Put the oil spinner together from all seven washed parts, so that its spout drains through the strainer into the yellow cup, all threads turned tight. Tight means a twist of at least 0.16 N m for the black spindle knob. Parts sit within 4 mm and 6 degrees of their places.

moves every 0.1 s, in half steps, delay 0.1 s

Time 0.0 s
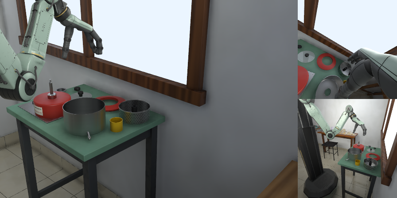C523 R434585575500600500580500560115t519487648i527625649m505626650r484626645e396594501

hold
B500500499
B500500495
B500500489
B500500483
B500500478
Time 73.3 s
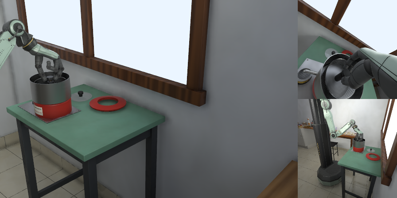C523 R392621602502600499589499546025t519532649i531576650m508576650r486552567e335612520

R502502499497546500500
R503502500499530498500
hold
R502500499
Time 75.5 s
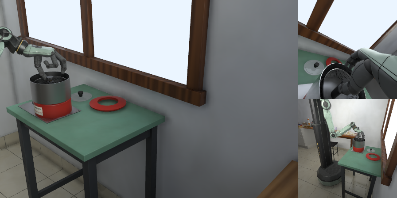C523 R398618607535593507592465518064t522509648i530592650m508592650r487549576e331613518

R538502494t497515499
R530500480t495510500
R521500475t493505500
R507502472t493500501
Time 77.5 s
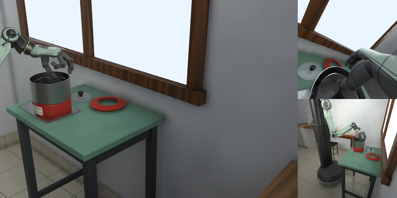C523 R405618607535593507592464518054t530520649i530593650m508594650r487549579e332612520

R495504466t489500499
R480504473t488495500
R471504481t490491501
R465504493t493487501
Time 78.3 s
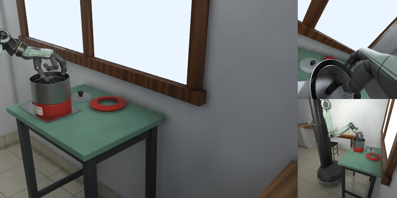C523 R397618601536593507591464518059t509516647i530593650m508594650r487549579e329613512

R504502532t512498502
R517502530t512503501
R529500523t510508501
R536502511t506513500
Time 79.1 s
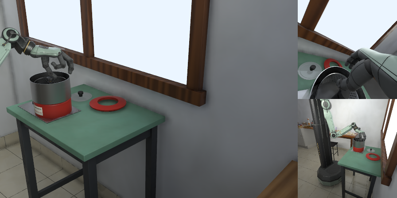C523 R405618607535593507592464518054t530521649i530593650m508594650r487549579e332612520

R495502466t490500500
R481502474t489495500
R470504483t490491500
R465504493t493488500
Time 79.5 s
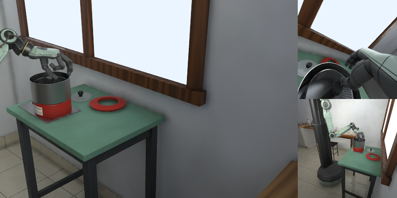C523 R404618600536593507592464517044t519530648i530593650m508594650r487549579e331613515

R464506505t498484501
R467504517t502484501
R476502525t507485501
R491502532t510491501
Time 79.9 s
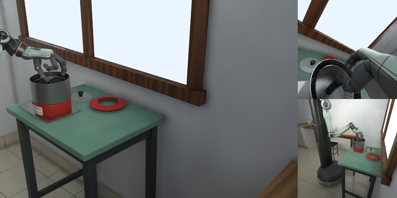C523 R397618601536593507591464518058t509516647i530593650m508594650r487549579e329613512

R505502534t511497501
R517502530t511503501
R528502521t510508501
R536502511t506512501
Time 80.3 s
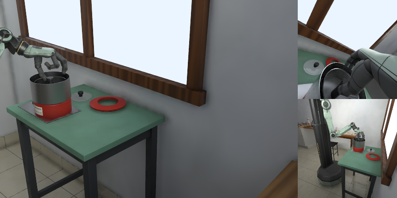C523 R398619607535593506592464518070t521505648i530593650m508594650r487549579e330613518

R538502497t501514501
R531502485t496514500
R522500476t494511500
R507500470t492506499
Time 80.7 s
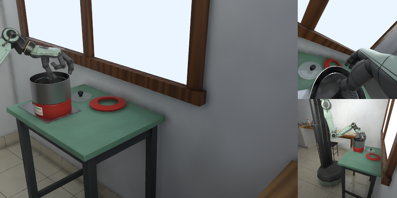C523 R405619607535593507592464518055t529520649i530593650m508594650r487549579e332613519

R493502468t490501499
R481504474t490496500
R471504481t491491500
R464504492t494487501
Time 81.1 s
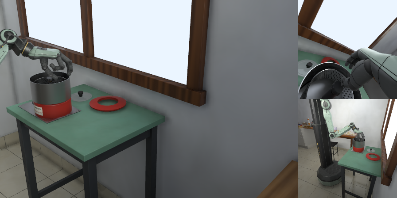C523 R404618601536593507592464517044t519531647i530593650m508594650r487549579e331613514

R464504502t498484501
R467504517t502483502
R475504526t506486502
R474502529t509491501
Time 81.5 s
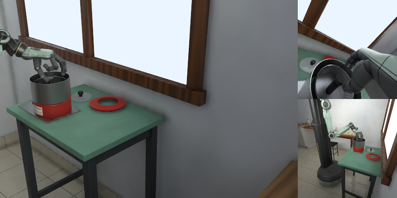C523 R397619601536593507591464518059t510516648i530593650m508594650r487549579e329613512

R474502522t510497501
R483502510t506503500
R494500502t502507500
Rt500507500
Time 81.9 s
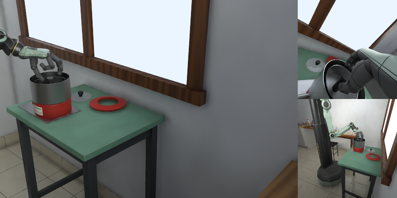C523 R393619604536593507591464518063t520512649i530593650m508594650r487549579e329613514

Rt499505500
hold
hold
hold
R503498500
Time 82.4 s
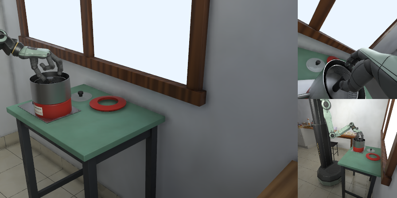C523 R393619604535593507591464518057t520518649i530593650m508594650r487549579e329613514

hold
R500500500
hold
hold
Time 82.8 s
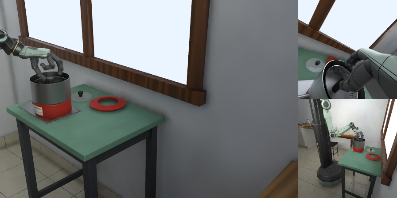C523 R393619604535593507591464518056t520518649i530593650m508594650r487549579e329613515

R510502493
R519502489
R521500502
R521502519
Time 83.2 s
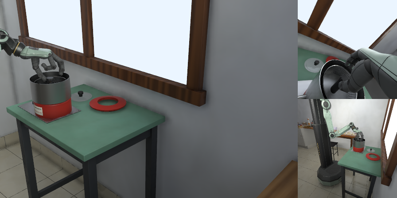C523 R395619603535593507592464519060t522514649i530593650m508594650r487549579e329613514

R527502523t497507500
R534504519t500511500
R540504510t501517500
R543502498t500523500
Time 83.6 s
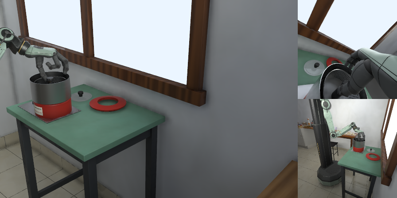C523 R399619608534594506592465519073t519501648i530593650m508594650r487549579e331613519

R541504485t499529499
R533502473t493528498
R514502465t490517497
R493500468t497500500
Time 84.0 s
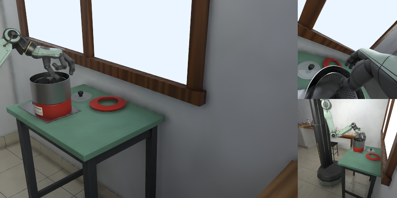C523 R406619605535594506592465518045t520529647i530593650m508594650r487549579e332613519

R479498478t500490501
R472500486t501487502
R469502495t501488502
R465506503t502484502
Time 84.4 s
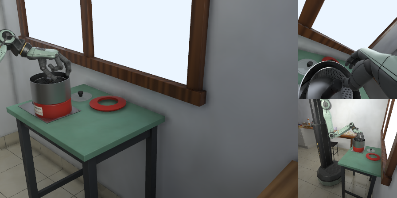C523 R402618600536593507591463518042t518532647i530593650m508594650r487549579e330613513

R465506516t503479502
R467506527t506475502
R465506531t511472503
R463510527499498506500t514468503
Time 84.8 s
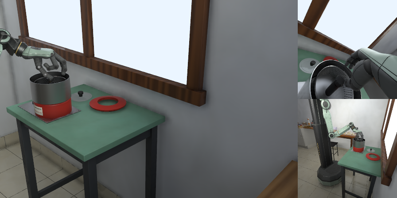C523 R397617601536593507591463519041t507534645i530593650m508594650r487549579e329613513

R474518519497488520500t516468503
R490524507493476535500t520470502
R506512495490462537500t505502501
R507506490489452533500t498514501
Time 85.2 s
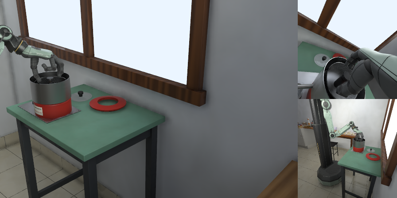C523 R392621604519598505592480533074t524501648i530593650m508594650r487549579e330613515

R504504492491442524500t495517500
R500502497490434517500
R500502500493428510500
R498502501496426505500
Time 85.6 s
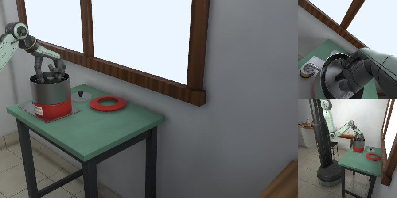C523 R392622602501600500569499572057t520518648i530593650m508594650r487549579e335613517

R499502498500424503500
R500500500501426502500
R500500500501432502500
R500500500500448500500
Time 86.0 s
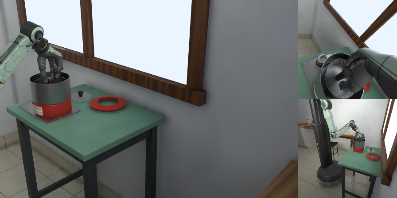C523 R392622602500600500526500597056t520518648i530593650m508594650r487549579e341612519

R501500502500466500500
R500500500501484502500
hold
R498500501500500500500
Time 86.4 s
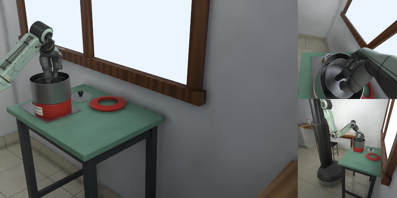C523 R392622602500600500498500600056t520518648i530593650m508594650r487549579e345611522

hold
Ri500499500m500498500
R500502500t500503500i500495500m500495500
hold
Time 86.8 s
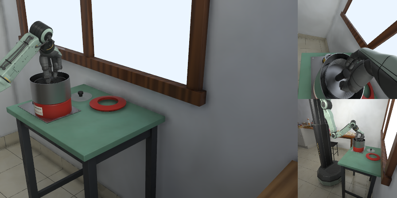C523 R392622602500600500498500600055t520518648i530593650m508593650r487549579e345611522

Rt500504500i500496500m500495500
Rt500504500i500496500m500495500
Rt500504500i500496500m500495500
R499500498500502500500t500504500i500496500m500495500
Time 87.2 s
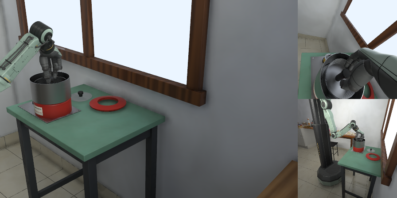C523 R392622602500600500498500600046t520522648i530588650m508587650r487549579e345611521

Rt500504500i500496500m500495500
R500500500500502500500t500504500i500496500m500495500
R500500500500504500500t500504500i500496500m500495500
R500500500500506500500t500504500i500496500m500495500
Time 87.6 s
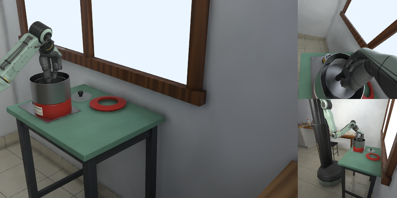C523 R392622602500600500499500600035t520527648i530582650m508580650r487549579e345611521

R500500500500506500500t500504500i500496500m500495500
R500500500500510500500t500504500i500496500m500499500
R500500500500520500500t500504500i500496500
R500500500500530500500i500499500m500497499
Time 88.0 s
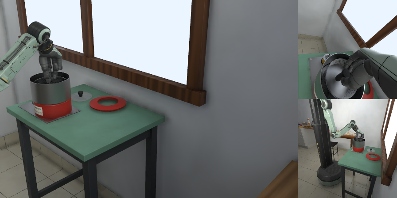C523 R392622602500600500507500600028t519531649i531578650m508577650r487549579e344611521

R500500500499536498500t501511497i499496498m500492497r500500497
R500500500499538498500t503515496i499494498m500490496
R500500500500540500500t504515496r500500496
R500500500500542500500t505517496i499493498m499490496r500500497
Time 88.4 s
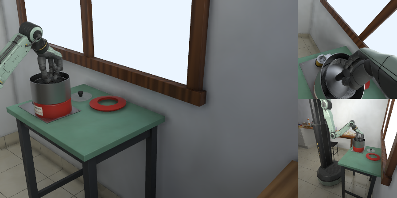C523 R392622602500600499533501594026t517532648i531577649m508576650r487549577e340612518

R498500501500542500500t506519495i499493498m499490496r500500497
R500498500500540500500t508520495i498492498m499489496r500500497
R500498500499540498500r500501497
R500500500499542498500t509520495r500501497
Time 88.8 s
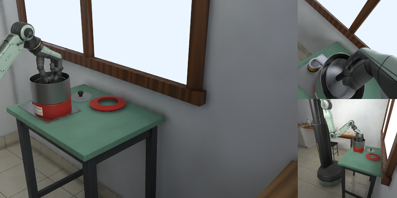C523 R392622602499600500557501582024t515533648i531576649m508576650r487549573e337613517

R502500499500542500500
R502500499500542500500t510520495r500501497
R502500499499542498500
R500500497499542498500t512520495r500501498
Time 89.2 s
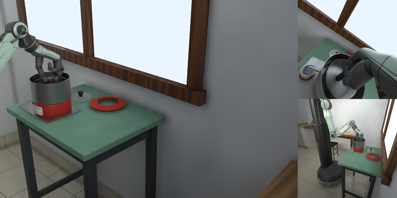C523 R392622602500600500582500558025t514533648i531575649m508577650r487550569e335612518

R500500497500544500500
R500500503500540500500t513520494r500501499
R498500504498524501500
R500500503498510501500
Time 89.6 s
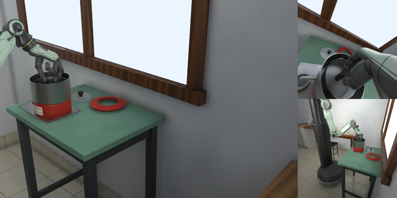C523 R392622602500600500595500532024t517533648i531577650m508576650r486551568e335612522

hold
hold
R501500502500498500500t505510498i499496499m500495498
Rt499500500i500499500m500499500
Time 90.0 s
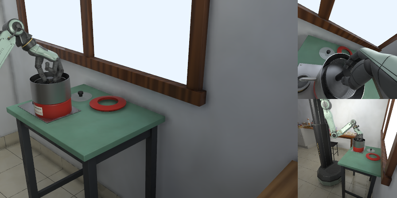C523 R392622602500600500595500530024t519533648i531576650m508576650r486552568e335612523

R500500500500498500500t500499500i500501500m500501500
Ri500501500
R500500500500496500500t501500500i500502500m500501500
R498500501500494500500t501500500m500501500
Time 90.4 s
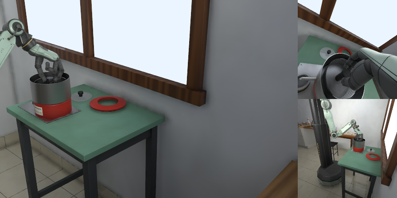C523 R392622602500600500595500532028t518530648i531578650m508577650r486552568e335612522

R498500501500490500500t501496500i500506500m500506500r500500501
R500500500500484500500t501492500i500509500m500513499r500498505
R500500500500466500500m500512499r500497508
R500500500500444500500t501496500i500505500m501506500r500497508
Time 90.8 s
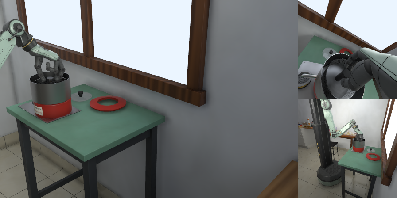C523 R392622602500600500590500543041t519525648i531585650m508586650r487550570e335612521

R500500497501430502500r500499506
R500500497501426502500r500500504
R500500500500424500500t500501500r500500503
R501500502500422500500
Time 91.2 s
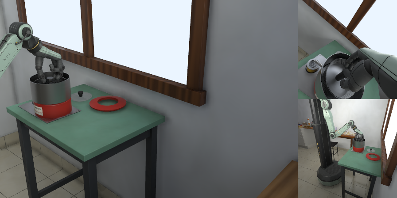C523 R392622602500600499557501582047t519523648i531588650m508589650r487549578e336613517

R500500500501428502500
R502498499501436502500
R502498499501450502500
R500500500501468502500
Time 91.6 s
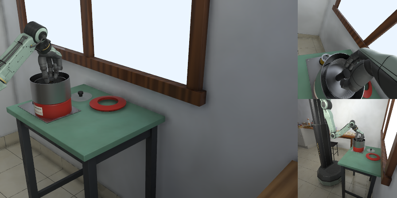C523 R392622602501600500508500600046t519524648i531588650m509589650r487548579e342611520

R500500500498484501500
hold
R500500500500500500500
hold
